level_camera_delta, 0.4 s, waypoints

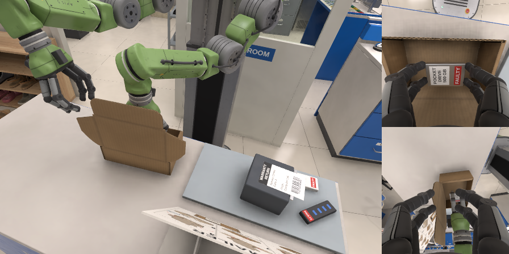R -281 376 485, 38 91 -14, 34 0 94, 40, tips 18 -28 146, 18 28 146, -18 28 147, -18 -28 147. L -109 505 481, 1 100 1, 97 -1 -24, 75, tips 18 45 147, 18 -46 147, -18 -45 147, -18 46 147. Base. Camera 573, 4 68 73, 100 -6 0

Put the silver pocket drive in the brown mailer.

R501500500t500500500i500500500m500500500r500500500 L502548497500499501485t500487499i500520498m500521497r500479497 B500500500
